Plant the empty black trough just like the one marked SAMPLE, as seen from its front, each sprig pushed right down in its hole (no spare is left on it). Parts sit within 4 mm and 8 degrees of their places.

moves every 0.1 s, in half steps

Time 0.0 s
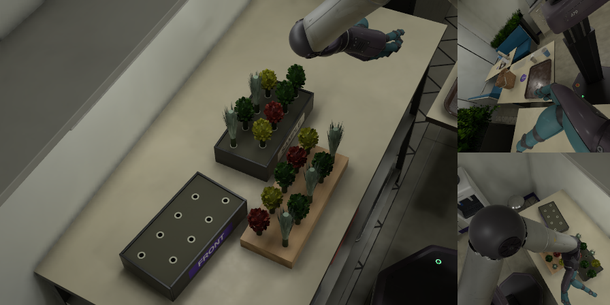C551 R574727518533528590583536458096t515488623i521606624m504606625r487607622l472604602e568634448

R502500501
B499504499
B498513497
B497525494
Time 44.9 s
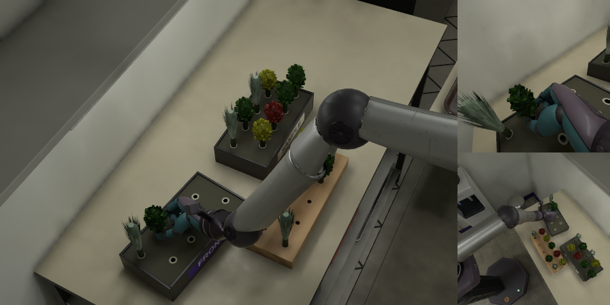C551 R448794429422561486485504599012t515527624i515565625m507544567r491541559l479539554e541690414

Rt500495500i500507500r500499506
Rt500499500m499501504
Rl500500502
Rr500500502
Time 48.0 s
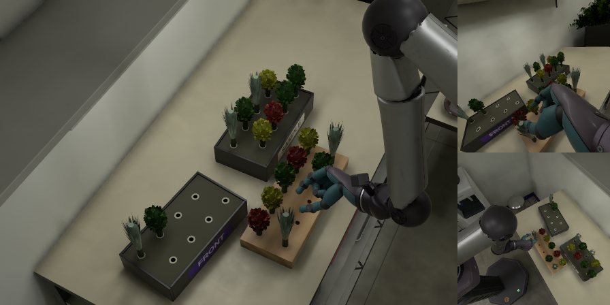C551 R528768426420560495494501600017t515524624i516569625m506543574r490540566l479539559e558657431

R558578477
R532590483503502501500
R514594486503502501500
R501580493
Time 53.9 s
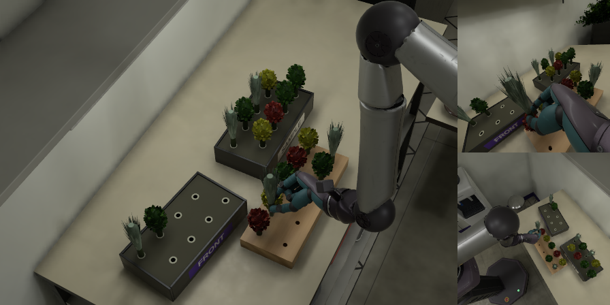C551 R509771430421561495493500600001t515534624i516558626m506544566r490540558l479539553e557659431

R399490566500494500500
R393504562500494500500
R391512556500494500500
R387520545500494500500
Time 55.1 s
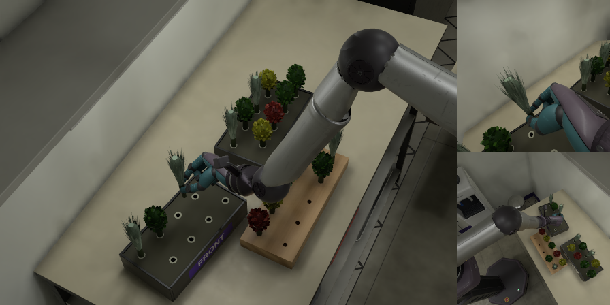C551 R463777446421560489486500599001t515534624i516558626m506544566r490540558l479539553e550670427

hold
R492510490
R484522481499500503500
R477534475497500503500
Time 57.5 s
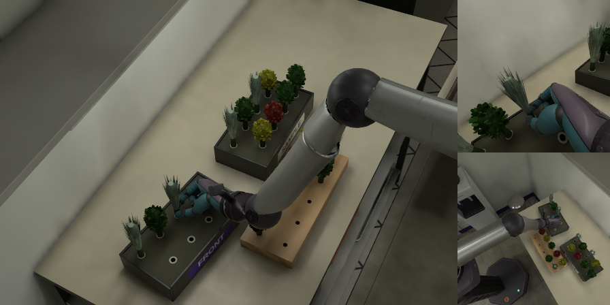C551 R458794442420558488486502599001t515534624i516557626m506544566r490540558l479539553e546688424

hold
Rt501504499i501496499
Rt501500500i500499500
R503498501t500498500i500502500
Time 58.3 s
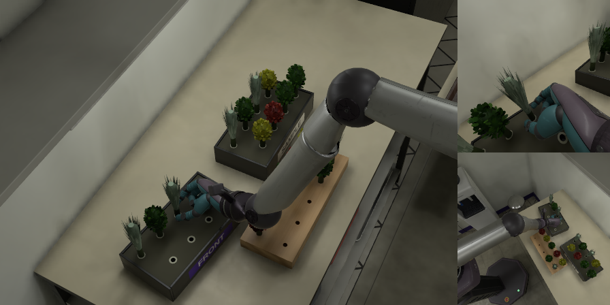C551 R458794442420559487486502599018t516523624i515569625m506544567r490539561l479539556e546688424

Ri500502500m500500502r500500504l500500503
Rm500500502r500501503l500500503
Rm500500506r500500502
Ri500499500r500500502
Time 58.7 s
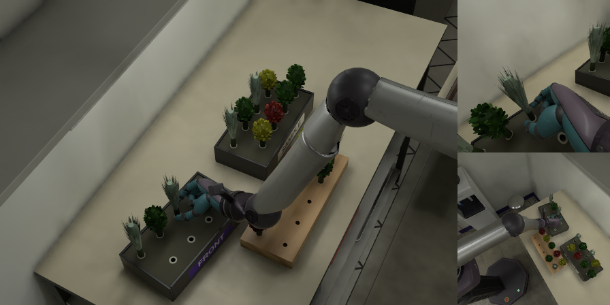C551 R458794442420559487486502599018t516524624i515570625m506543570r490540564l478539559e546688424

Rm500499503r500500502
Rm500500502
hold
hold
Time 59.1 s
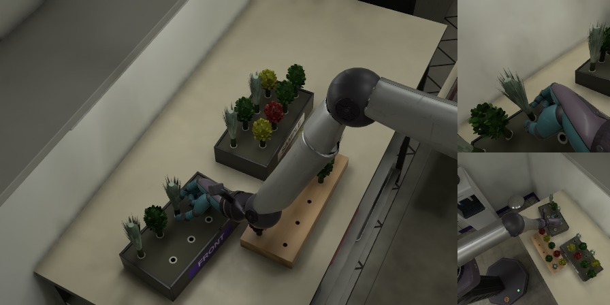C551 R458794442420559487486502599017t516524624i515570625m506543574r490540566l478539559e546688424

R516488502
R532476504
R549464509
R562456510500502500500
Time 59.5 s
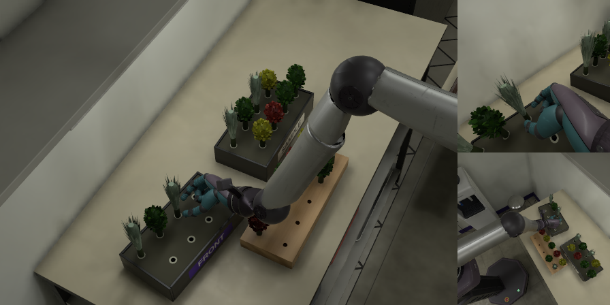C551 R464790443420559488486502599017t516524624i515570625m506543574r490540566l478539559e548684426

R578446508500510500500
R594438503500520500500
R610442495500530500500
R620450489502536499500e509436490
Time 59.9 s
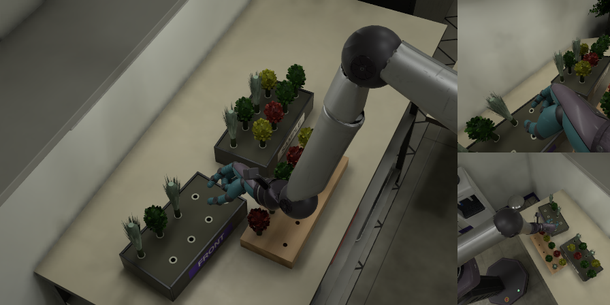C551 R480780443419559498499502600017t516524624i515570625m506543574r490540566l478539559e552671429

R626464482501542497500
R627474477501544497500
R628488475502546499500
R630500474502544499500
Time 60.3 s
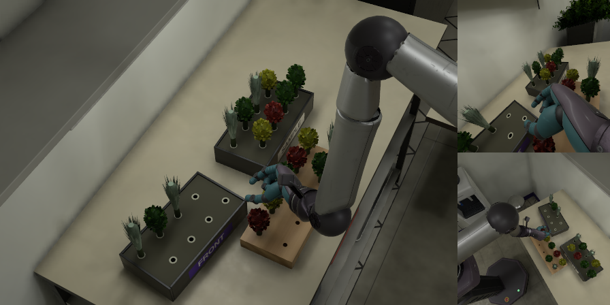C551 R500775440422560517522501598017t516524624i515570625m506543574r490540566l478539559e552664427

R625514474502542499500
R618528477502538499500
R592548483502532499500
R565560491500524500500
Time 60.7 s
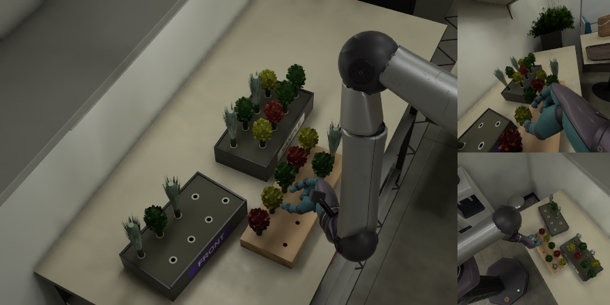C551 R522781437429560537546500589017t516524624i515570625m506543574r490540566l478539559e550671426

R534560499500516500500
R512548504
R501530504
hold
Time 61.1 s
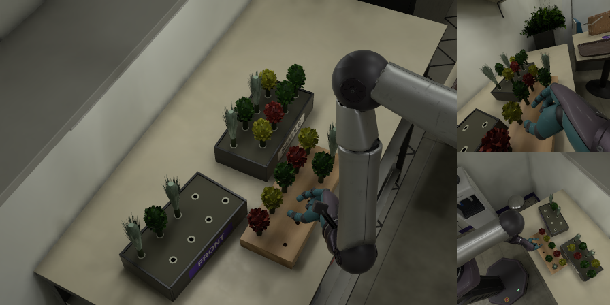C551 R525789437431560541550500586017t516524624i515570625m506543574r490540566l478539559e548681426

hold
hold
R488512507
R472524516
R457536526
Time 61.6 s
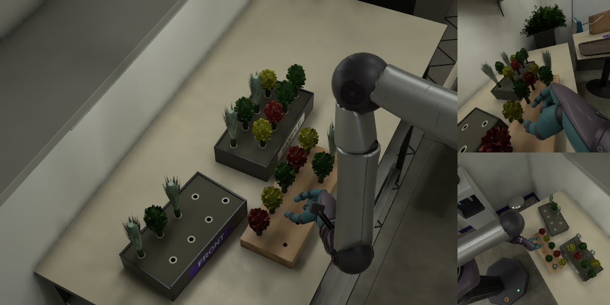C551 R522791438431560540550500586017t516524624i515570625m506543574r490540566l478539559e548683426

R451540528
R457538526
R467530520
R479520513
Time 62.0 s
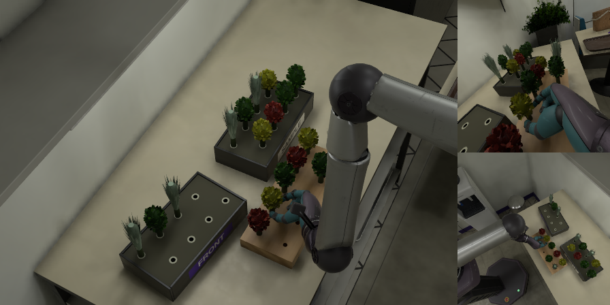C551 R514798443431560540550500586017t516524624i515570625m506543574r490540566l478539559e547688425

R488510509
R495504504
hold
hold
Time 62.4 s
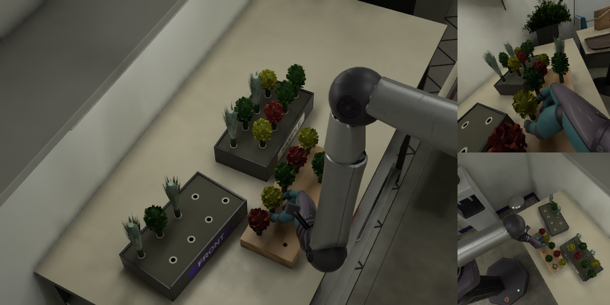C551 R512800444431560540550500586017t516524624i515570625m506543574r490540566l478539559e547689425

R503500501
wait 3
Rt500504500i500495500
hold
Rt499504500i500495500
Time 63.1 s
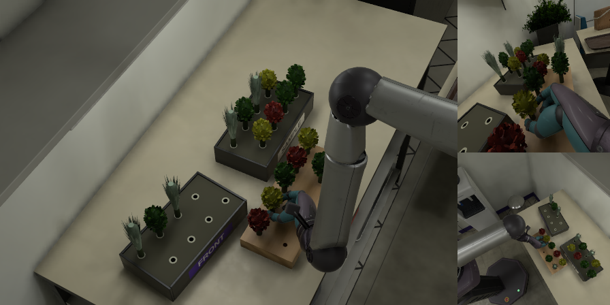C551 R512800444431560540550500586013t516527624i515566625m506543574r490540566l478539559e547689425

Rt499503500i500495500
Rt499503500i500495500
Rt500503500i500495500
Rt500503500i500495500
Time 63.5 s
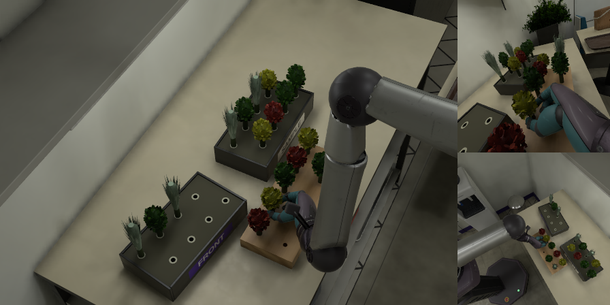C551 R512800444431560540550500586007t515530624i515561626m506543575r490540566l478539559e547689425

Rt500504500i501495500
Ri500498500
Rt500504500i500500499
Rt500501500i500495499
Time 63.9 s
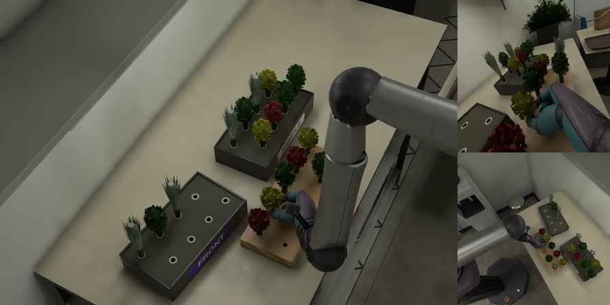C551 R512800444431560540550500586003t515533624i516559626m506543575r490540566l478539559e547689425

Rt501505498i502491497m500500497r500501498l501500499
Rr500500497l501500497
Rt500506498i501491497m500500497
Ri501492498m500500497r500500497
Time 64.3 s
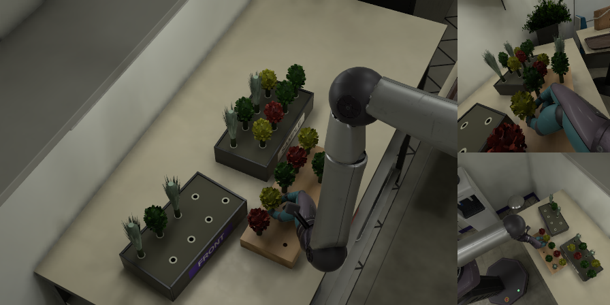C551 R512800444431560540550500586002t515533624i516557625m506543572r490540563l479539557e547689425

Rm500500497r500500497l500500498
Rt501506499m500500497l500501498
Rm500500497r500500497l500501498
Ri501491497l501499499
hold
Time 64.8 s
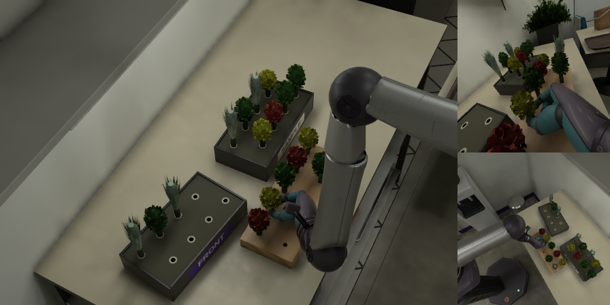C551 R512800444431560540550500586002t515534624i516557626m507544567r490540560l479540554e547689425

hold
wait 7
R502484499
R502468499
R502452499
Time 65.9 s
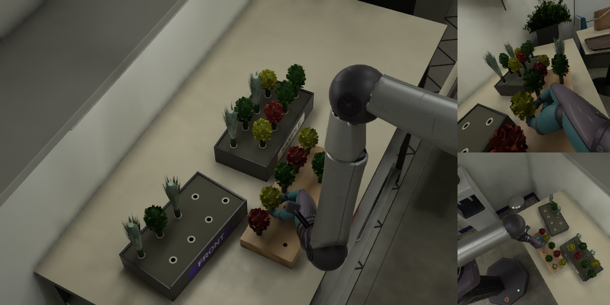C551 R512798444431560540550500586002t515533624i516557626m507544567r491540559l479538554e547687425

R502444499
R498428494500492500500
R491414488500484500500
R471406477500472500500
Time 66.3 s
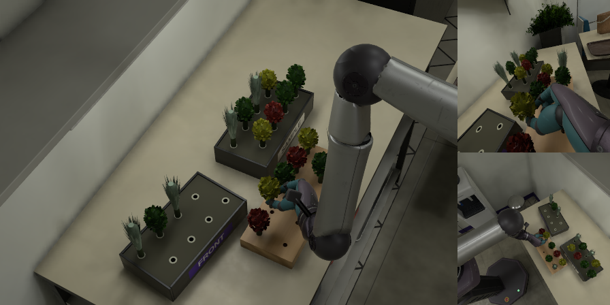C551 R512786443429560537547500589002t515533624i516557626m507544567r491540559l479538554e549675426

R452410467500464500500
R434426459500460500500
R425444457500458500500
R419460455500456500500
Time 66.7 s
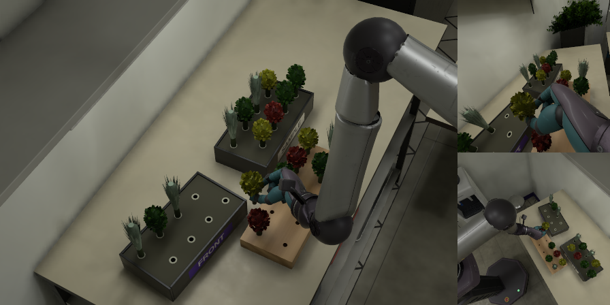C551 R501772436423560520525500597002t515533624i516557626m507544567r491540559l479538554e551661423

R416470458500456500500
R413482459501456502500
R409494461501456502500
R402506459500456500500
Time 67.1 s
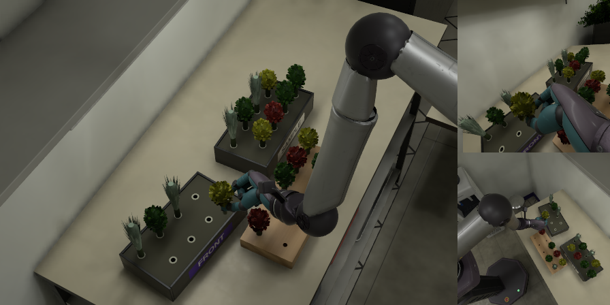C551 R484769428420560499498500600002t515533624i516557626m507544567r491540559l479538554e551658421

R400518460500458500500
R403530463500462500500
R413536470500470500500
R433534477500480500500
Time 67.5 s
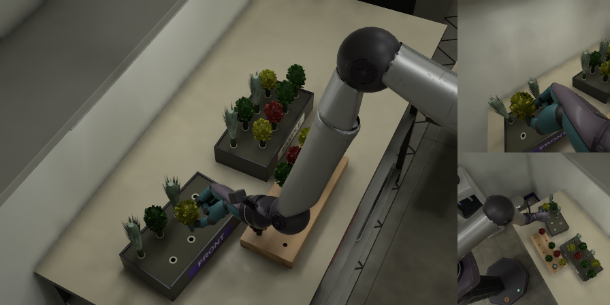C551 R466773420423560480475499597002t515533624i516557626m507544567r491540559l479538554e548665420

R455526485
R477516492
hold
hold
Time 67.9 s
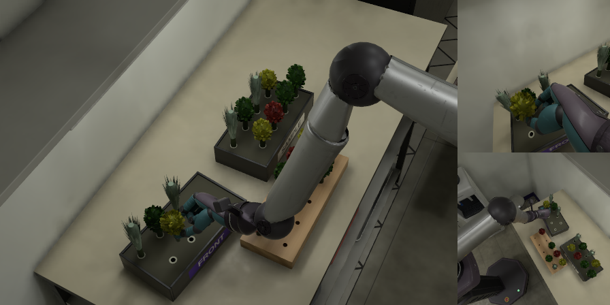C551 R460777418424560477470499596002t515533624i516557626m507544567r491540559l479538554e546669418

hold
R494510490496500501500
R486520480494500502500
R481534475490500502500
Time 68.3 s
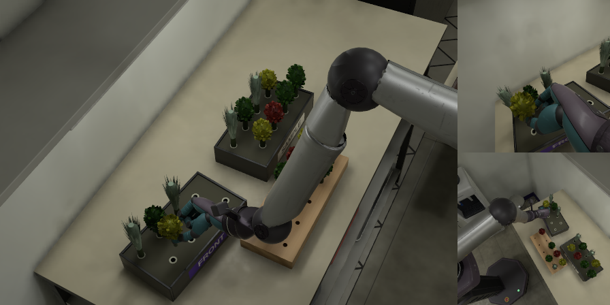C551 R459779416423560476470501596002t515533624i516557626m507544567r491540559l479538554e545672418

R482538477490500502500
R490538485
R497532493496500501500
R501526497
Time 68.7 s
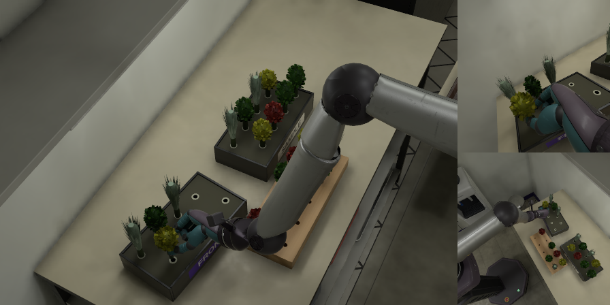C551 R456786413423558473470505595002t515533624i516557626m507544567r491540559l479538554e543679417

R503522501
R503518501
R503516501
hold
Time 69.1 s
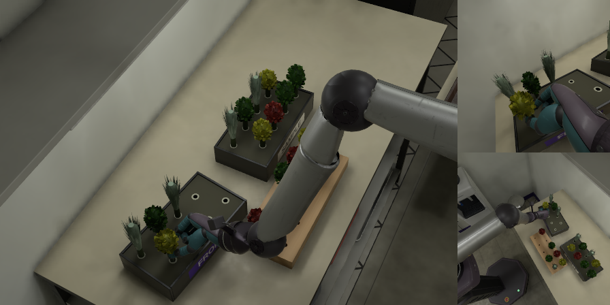C551 R456789413423557473470505595002t517533625i516556625m507544567r491540559l479538554e543682417

hold
hold
R502498499
R504492499
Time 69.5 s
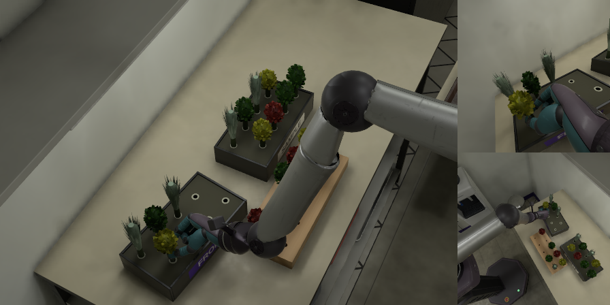C551 R456789413423557473470505595002t517533625i516556625m507544567r491540559l479538554e543683417

R504490499
R503490501
hold
R503496501
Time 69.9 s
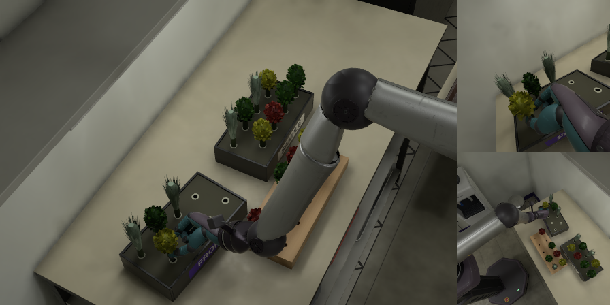C551 R456788413423558473470505595002t516533625i516556625m507544567r491540559l479538554e543681417

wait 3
R504498499499500503500
hold
R504500500498500505500
R503502501
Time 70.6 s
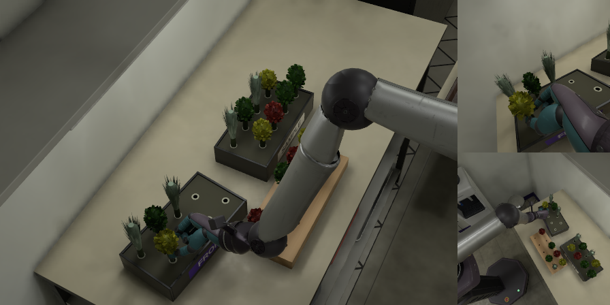C551 R456788413422556473470505595002t516533625i516556625m507544567r491540559l479538554e543682417

R503504501
R503506501500500500500
R503508501
R503508501
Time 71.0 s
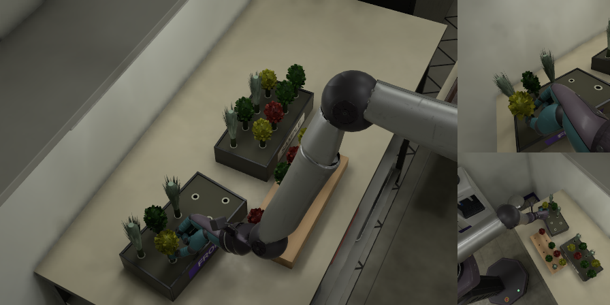C551 R456789413422556472470505595002t516533625i516556625m507544567r491540559l479538554e543683417

R504508500
hold
hold
hold
